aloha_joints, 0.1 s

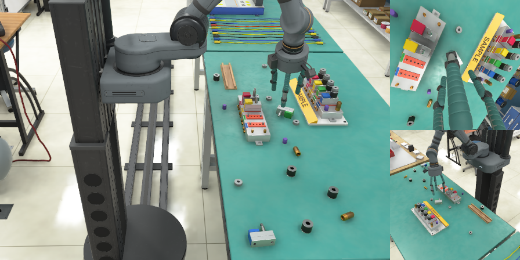R joints -9 19 28 125 27 33 149, 545 51 98, 11 26 -96, 29 91 28, 78. Torso joints 807. Base. Camera 165 -1079 759, 5 81 -58, 100 -5 3
[-0.161, 0.329, 0.485, 2.180, 0.470, 0.569, 2.593, 0.61, 0.807, 0.000, 0.000, 0.000]

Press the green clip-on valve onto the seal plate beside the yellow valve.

[-0.227, 0.361, 0.579, 2.166, 0.478, 0.433, 2.849, 0.61, 0.807, 0.000, 0.000, 0.000]
